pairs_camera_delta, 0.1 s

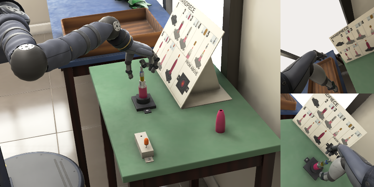R 4 -74 1493, 8 85 52, 88 -31 37, 66, tips 15 6 124, 24 87 125, 6 87 125, -10 40 66, -21 39 59. L -95 -424 1692, 6 86 51, -92 24 -31, 96, tips 15 12 123, 21 -106 124, 4 -106 125, -13 -107 122, -28 -104 102. Base. Camera 822, -6 -86 -51

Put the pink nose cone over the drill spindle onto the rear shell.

R: position x=+0 y=-9 z=-5 grip=-1 thumb thumb_x=+0 thumb_y=+1 thumb_z=+0 index index_x=+0 index_y=+0 index_z=+0 middle middle_x=+0 middle_y=+0 middle_z=+0 ring ring_x=+0 ring_y=+0 ring_z=+0 little little_x=+0 little_y=+0 little_z=+0 | L: position x=+0 y=+0 z=+0 | base forward=+0 left=+0 turn_left=+0.0
